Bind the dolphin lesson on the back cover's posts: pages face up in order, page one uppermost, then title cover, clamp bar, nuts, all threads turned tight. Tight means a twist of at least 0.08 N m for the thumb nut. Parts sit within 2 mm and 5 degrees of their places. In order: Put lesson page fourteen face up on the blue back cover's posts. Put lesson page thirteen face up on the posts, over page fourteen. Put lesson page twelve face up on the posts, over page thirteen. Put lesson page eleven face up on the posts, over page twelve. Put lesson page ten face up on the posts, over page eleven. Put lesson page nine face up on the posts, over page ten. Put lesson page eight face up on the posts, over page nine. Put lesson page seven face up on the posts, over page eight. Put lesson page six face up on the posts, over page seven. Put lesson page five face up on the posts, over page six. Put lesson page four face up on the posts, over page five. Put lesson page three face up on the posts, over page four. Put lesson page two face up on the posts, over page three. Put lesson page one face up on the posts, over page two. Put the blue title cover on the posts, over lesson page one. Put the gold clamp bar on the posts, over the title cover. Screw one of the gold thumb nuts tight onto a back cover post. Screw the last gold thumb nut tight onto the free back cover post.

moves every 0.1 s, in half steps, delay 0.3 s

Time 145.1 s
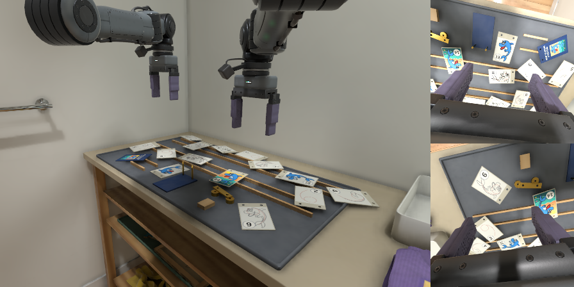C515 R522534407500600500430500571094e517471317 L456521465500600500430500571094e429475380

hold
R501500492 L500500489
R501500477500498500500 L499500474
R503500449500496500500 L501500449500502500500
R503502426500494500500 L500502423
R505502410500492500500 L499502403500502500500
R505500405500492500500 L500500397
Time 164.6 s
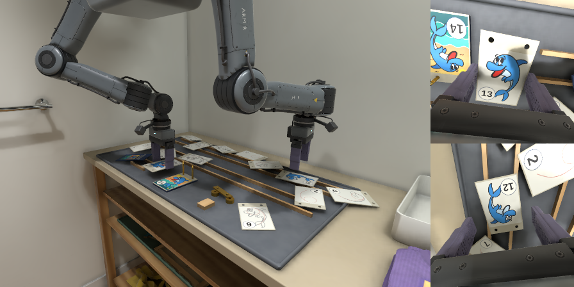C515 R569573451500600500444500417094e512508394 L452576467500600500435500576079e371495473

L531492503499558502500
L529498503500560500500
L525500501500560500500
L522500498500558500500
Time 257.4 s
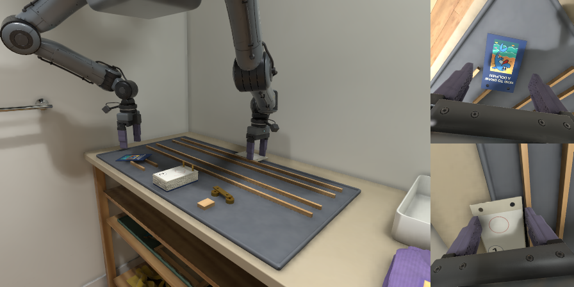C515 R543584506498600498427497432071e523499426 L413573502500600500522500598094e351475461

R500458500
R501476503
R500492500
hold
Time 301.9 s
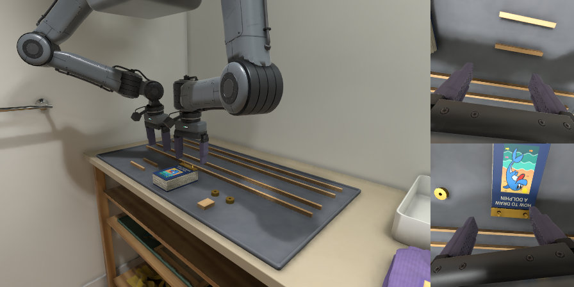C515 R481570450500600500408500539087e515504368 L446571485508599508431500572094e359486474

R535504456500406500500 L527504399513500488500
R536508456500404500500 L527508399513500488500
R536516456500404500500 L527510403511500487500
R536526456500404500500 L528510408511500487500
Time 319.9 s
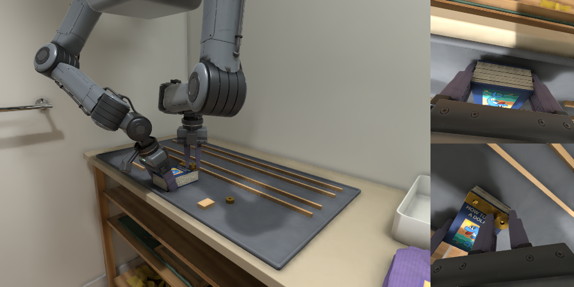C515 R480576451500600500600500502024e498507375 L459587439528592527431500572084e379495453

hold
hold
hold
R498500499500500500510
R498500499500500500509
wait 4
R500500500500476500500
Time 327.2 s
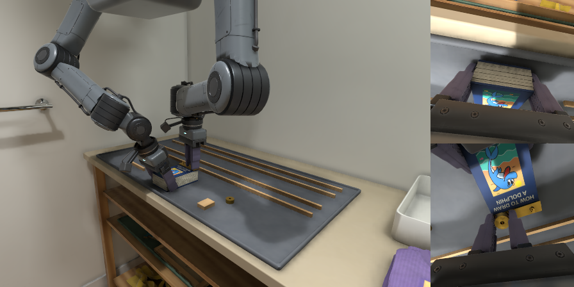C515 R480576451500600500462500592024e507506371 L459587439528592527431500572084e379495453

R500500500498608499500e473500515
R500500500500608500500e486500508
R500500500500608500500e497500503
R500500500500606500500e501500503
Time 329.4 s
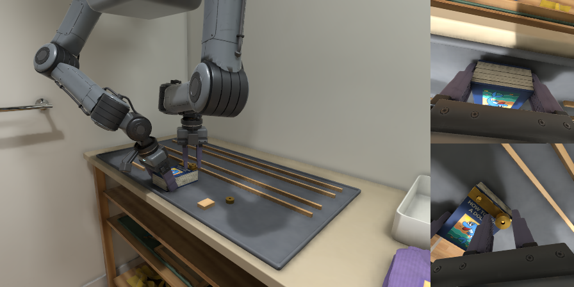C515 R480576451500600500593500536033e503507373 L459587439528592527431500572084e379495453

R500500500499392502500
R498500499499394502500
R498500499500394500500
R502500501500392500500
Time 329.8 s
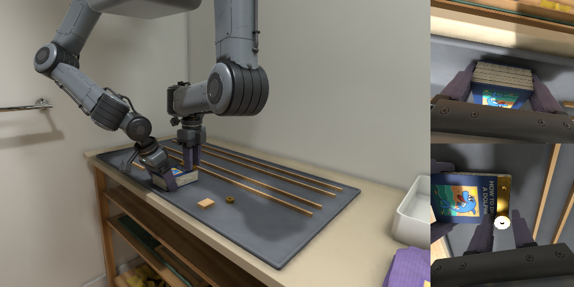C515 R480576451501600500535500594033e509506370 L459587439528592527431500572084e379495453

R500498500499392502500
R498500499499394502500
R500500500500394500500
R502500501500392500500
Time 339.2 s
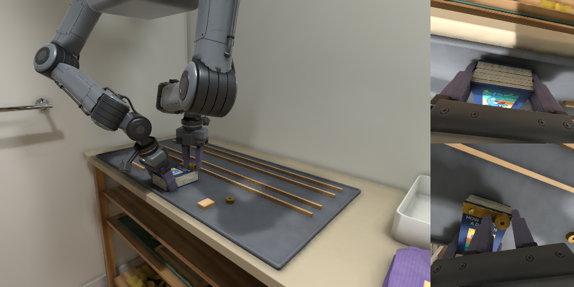C515 R480577451500600500600500501032e497507375 L459587439528592527431500572084e379495453

R500500500500400500500
R498500499500400500500
R500500500499400502500
R500498500501400503500
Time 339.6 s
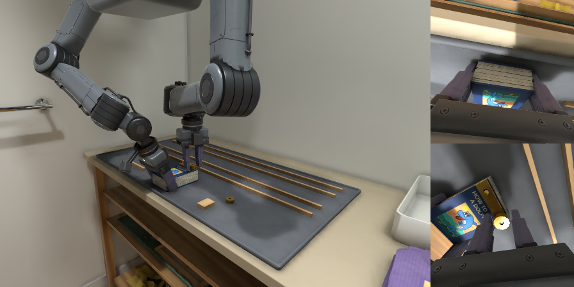C515 R480576451501600500577500564032e506506372 L459587439528592527431500572084e379495453

R500498500501400503500
R500500500500406500484
R500500500500442500500
hold
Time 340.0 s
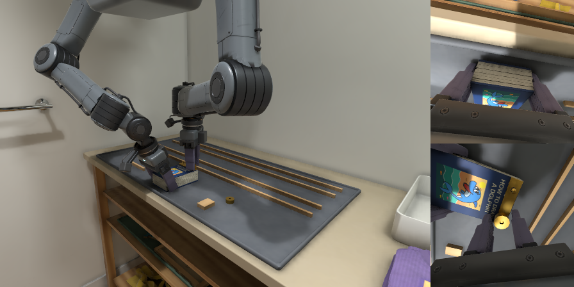C515 R480576451500600500500500600032e510505369 L459587439528592527431500572084e379495453

hold
hold
hold
hold
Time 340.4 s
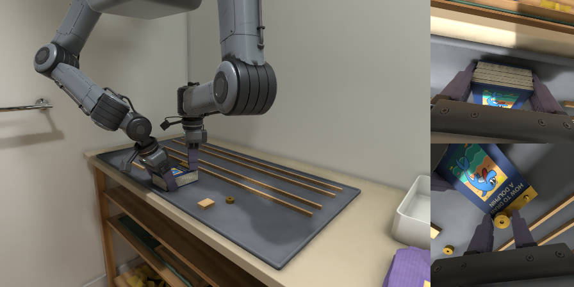C515 R480576451500600500483500599024e511505368 L459587439528592527431500572084e379495453

R499500502500500500492
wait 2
R500500500500536500500
R500500500500566500500
R499500502500548500500
hold
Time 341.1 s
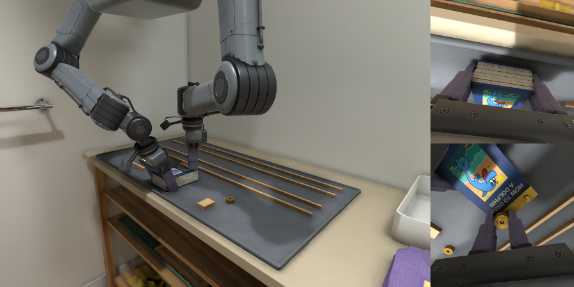C515 R480576451500600500494500600024e510505369 L459587439528592527431500572084e379495453

hold
R502500501501540498500
R502500501501578498500e494500504
R499500502500590500500
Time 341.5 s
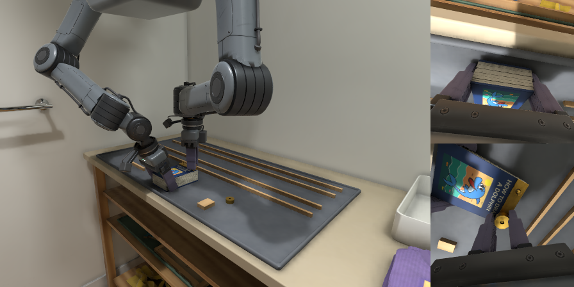C515 R480576451500600499515501599024e509506369 L459587439528592527431500572084e379495453

R499500502500590500504
R499500502500592500500
R502500501500586500490
R500500500501552498500
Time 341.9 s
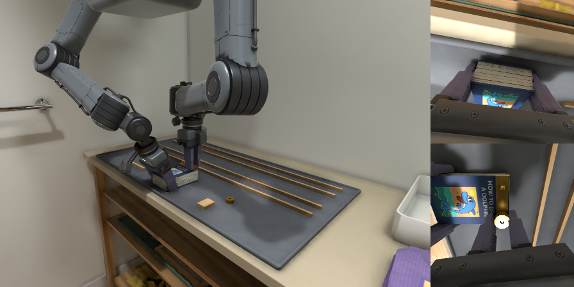C515 R480576451500600500571500570024e506506371 L459587439528592527431500572084e379495453

hold
R500500500498500499504
hold
R500500500500500500500
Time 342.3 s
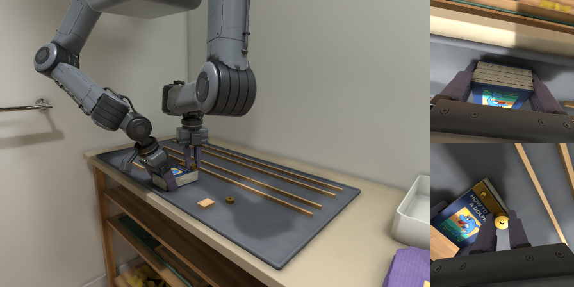C515 R480576451500600500593500536022e503506373 L459587439528592527431500572084e379495453

hold
hold
hold
R500500500500500500510
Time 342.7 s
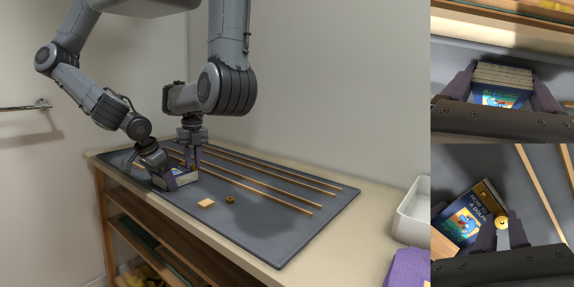C515 R480576451500600500593500536022e503506373 L459587439528592527431500572084e379495453

hold
hold
hold
R500500500500476500500
R500500500500434500500
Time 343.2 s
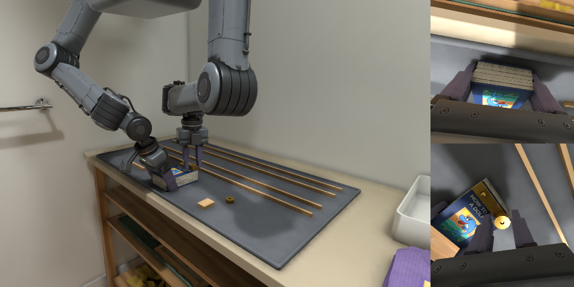C515 R480576451500600500593500536032e503506373 L459587439528592527431500572084e379495453

R503500499500408500500
R501502498499400502500
R500500500499398502500
R500500500500400500500
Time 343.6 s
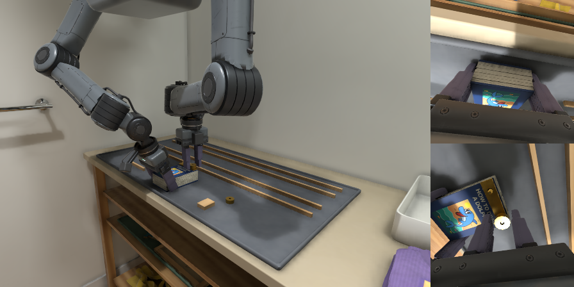C515 R480576451501600500562500578032e507506371 L459587439528592527431500572084e379495453

R500500500500400500500
R500500500499400502500
R500500500499400502500
R500500500502400501500
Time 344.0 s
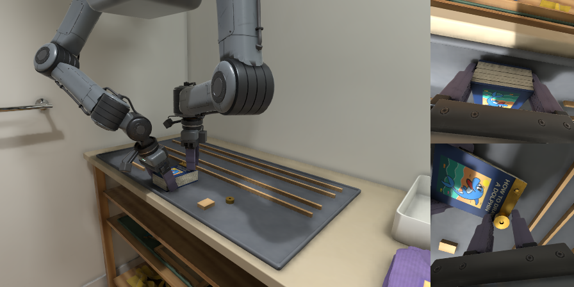C515 R480576451501600500498500600032e511505369 L459587439528592527431500572084e379495453

R500498500502400501500
R500500500500400500500
R500500500500422500484
R500500500500464500500
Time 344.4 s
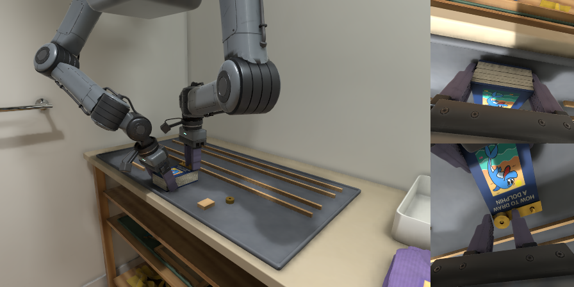C515 R480576451500600501428500570032e513504368 L459587439528592527431500572084e379495453

hold
hold
hold
hold
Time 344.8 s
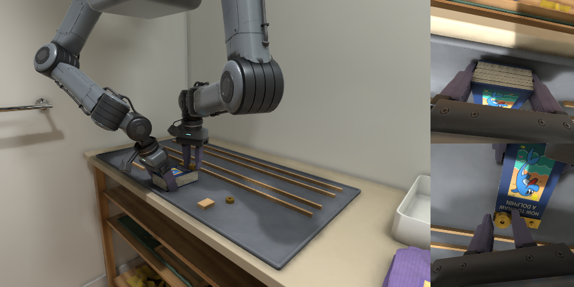C515 R480576451500600501408500540023e514504368 L459587439528592527431500572084e379495453

R500500500499500502494
hold
hold
R500500500500502500500
hold
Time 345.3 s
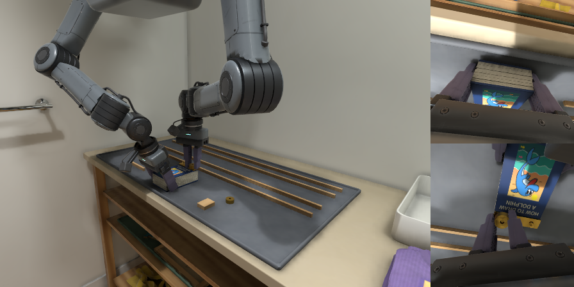C515 R480576451500600500408500540022e513504368 L459587439528592527431500572084e379495453

hold
hold
R500500500500538500500
R500500500500578500500
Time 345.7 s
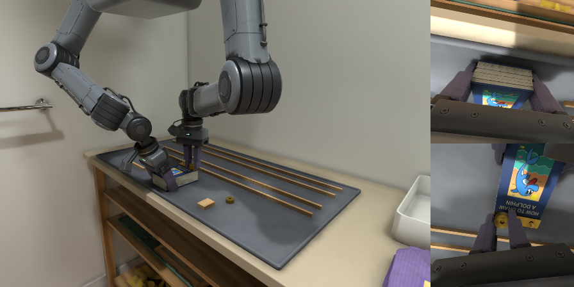C515 R480576451500600500409500540022e513504368 L459587439528592527431500572084e379495453

R498500499500592500500
R498500499500592500500
R500500500500592500500
R498500499500584500500
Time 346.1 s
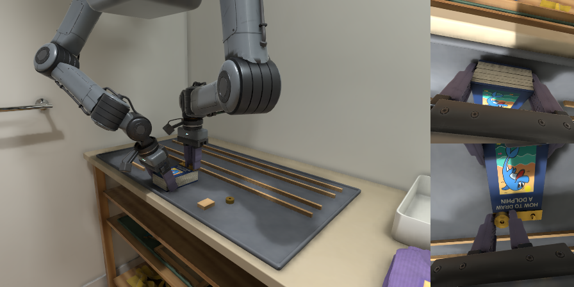C515 R480576451500600500443500582024e512505368 L459587439528592527431500572084e379495453

R500500500500550500500
R499500502500518500500
hold
hold
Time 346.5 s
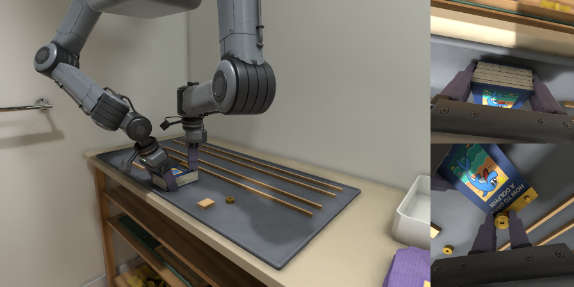C515 R480576451500600500488500599024e510505368 L459587439528592527431500572084e379495453

R500500500500500500510
R500500500500500500509
hold
hold
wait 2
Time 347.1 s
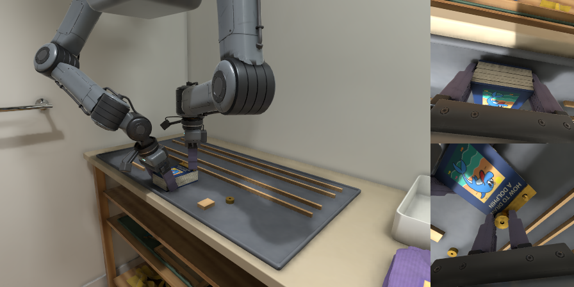C515 R480576451500600500489500599034e510505369 L459587439528592527431500572084e379495453

R500492500
R502476501500498500500
R523470501500476500500
R561476498500440500500
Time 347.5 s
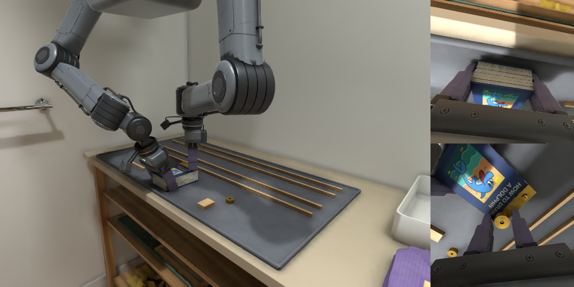C515 R480576451500600500489500599033e510505369 L459587439528592527431500572084e379495453

R581486491500414500527
R579494484500404500500
R572498475500402500500
R565500465500400500500
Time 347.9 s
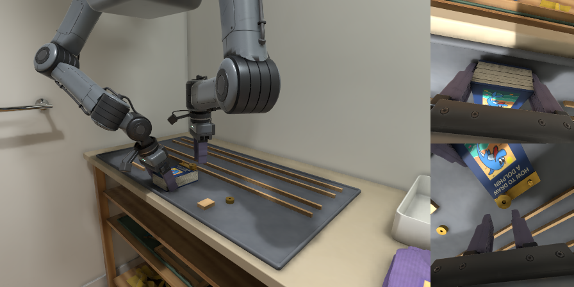C515 R491570450500600500451500587033e510503363 L459587439528592527431500572084e379495453

R556504455500400500500
R545508447500400500500
R534514436501400498500e494480461
R525522426501400498500e529476453
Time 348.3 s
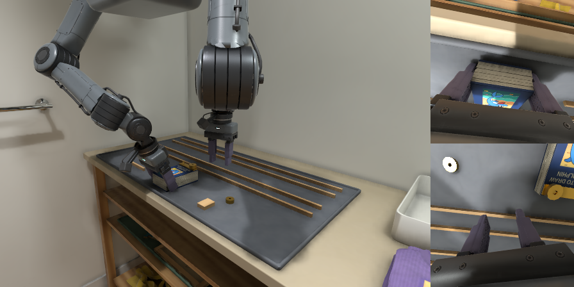C515 R507571441499600500402500519060e500499354 L459587439528592527431500572084e379495453

R517526419500402500500e565464444
R505524412500404500500e605448440
R499518420500420500500e614444450
R497510443500446500500e584454471
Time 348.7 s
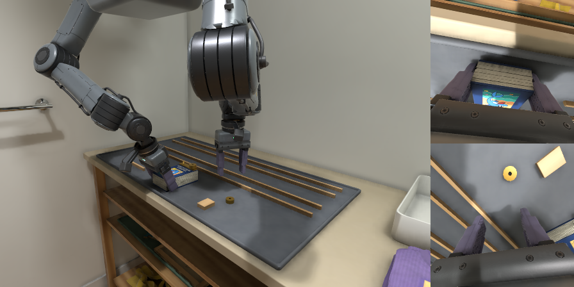C515 R512575425500600501416500445060e506493343 L459587439528592527431500572084e379495453

R495504470499472502500e546472486
R496500488499490502500e517490496
Re501500498
hold
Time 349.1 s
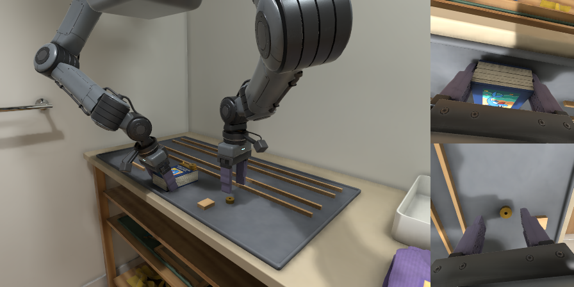C515 R512577414500600500441500420060e525483336 L459587439528592527431500572084e379495453

hold
R496512505500500500478
R491522507
R491528507
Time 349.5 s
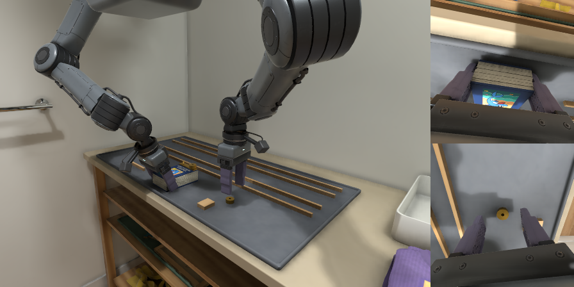C515 R512577414500600500441500419060e525483336 L459587439528592527431500572084e379495453

R494532504
R497532503
R497528501
R500520500
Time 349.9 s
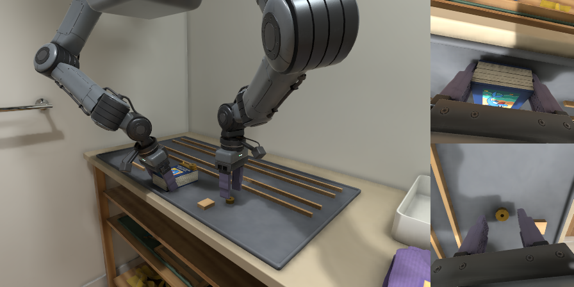C515 R510583415500600500441500419037e526485339 L459587439528592527431500572084e379495453

R500512500
R500506500
hold
hold
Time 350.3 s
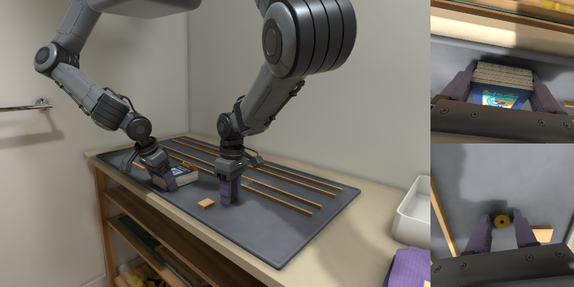C515 R510588415500600500441500419038e527487340 L459587439528592527431500572084e379495453

R500500500500500500479
hold
hold
hold
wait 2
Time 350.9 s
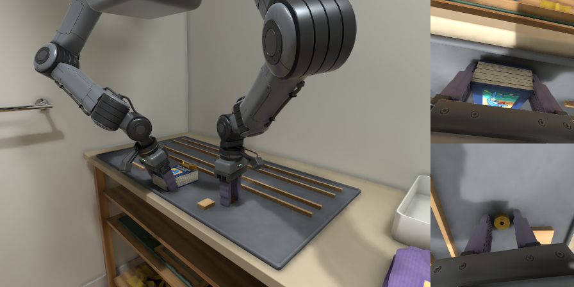C515 R510588415500600500441500419024e527487340 L459587439528592527431500572084e379495453

R500498500500500500492
hold
R500500500
hold
hold
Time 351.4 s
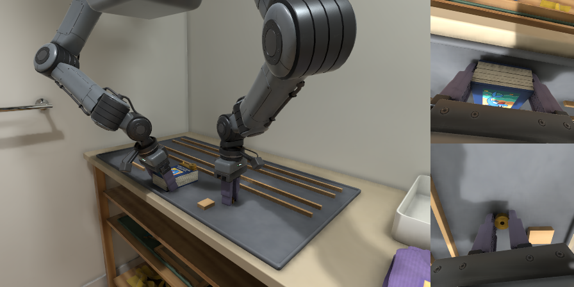C515 R510588415500600500441500419023e527487340 L459587439528592527431500572084e379495453

R500484500
R500464500
R500440500
R497422503500494500500
R485434518500464500500
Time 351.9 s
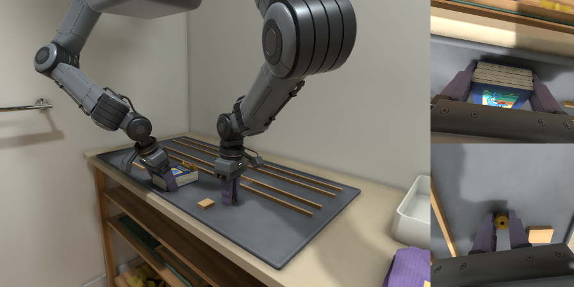C515 R510584415500600500441500419023e527486339 L459587439528592527431500572084e379495453

R472460534498432499500
R465482544498414499500
R462496547500408500500
R462500547500408500500
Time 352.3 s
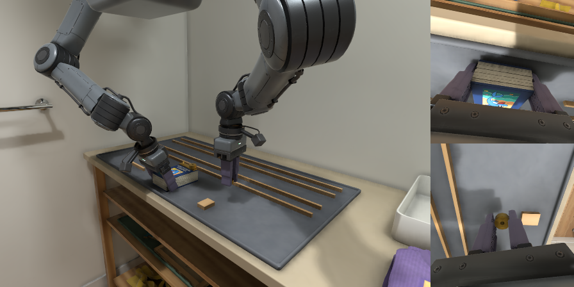C515 R507571418500600500458500409023e524487340 L459587439528592527431500572084e379495453

R463500546500408500500
R461500545499406502500e466540560
R461502545499408502500e443534546
R459502544500408500500e445528536
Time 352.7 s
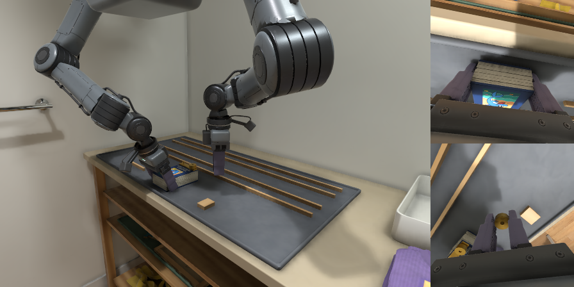C515 R499570428500600500527500404023e524497354 L459587439528592527431500572084e379495453

R463502546500408500500e458522537
R463502546500408500500e471518542
R462504547500406500500e484516545
R463506546500406500500e489516551
